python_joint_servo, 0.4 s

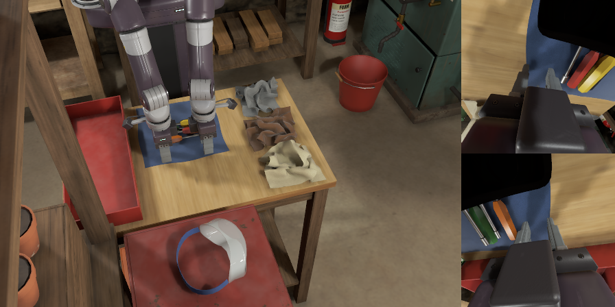R joints -16 59 33 64 1 25 -75, 481 -69 823, -1 0 -100, 100 1 -1, 37. L joints -17 67 15 77 0 22 -73, 482 59 823, -1 0 -100, -100 -1 1, 37. Torso joints 814. Base. Camera 1479 -89 1874, -66 15 -74, 25 97 -3
right.servo_j([-0.277, 1.028, 0.573, 1.115, 0.011, 0.431, -1.309])
right.gripper.move(0.037)
left.servo_j([-0.299, 1.174, 0.255, 1.337, 0.007, 0.380, -1.273])
left.gripper.move(0.037)
torso.move(0.814)
base.move(0.000, 0.000, 0.000)

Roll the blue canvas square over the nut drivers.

right.servo_j([-0.276, 1.058, 0.571, 1.095, 0.011, 0.422, -1.310])
left.servo_j([-0.298, 1.199, 0.256, 1.317, 0.007, 0.372, -1.274])
